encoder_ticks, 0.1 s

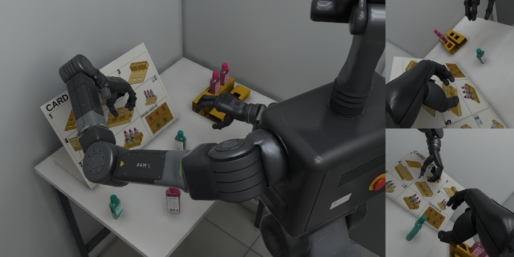R joints 5 13 -40 120 -7 -39 19, 417 44 172, 55 36 -75, 63 41 66, 60, tips 15 9 124, 24 84 125, 6 84 125, -9 40 66, -21 39 59. L joints 57 35 -35 61 84 -89 -64, 556 269 190, -1 -2 -100, -24 97 -1, 32, tips 15 -23 125, 24 -70 125, 6 -71 125, -10 -40 66, -22 -39 60. Torso joints 381. Base. Camera -381 532 1074, 62 -33 -71, -48 -88 0
2100,2193,1592,3415,1972,1609,2266,60,15,9,124,24,84,125,6,84,125,-9,40,66,-21,39,59,2698,2447,1650,2745,3006,1041,1316,32,15,-23,125,24,-70,125,6,-71,125,-10,-40,66,-22,-39,60,381,0,0,2048

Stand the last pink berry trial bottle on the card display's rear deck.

2100,2196,1594,3415,1975,1611,2267,59,15,10,124,24,85,125,6,84,125,-10,40,66,-21,38,59,2700,2444,1648,2744,3004,1041,1317,32,15,-23,125,24,-71,125,6,-71,125,-10,-40,66,-21,-39,60,381,-11,19,2106
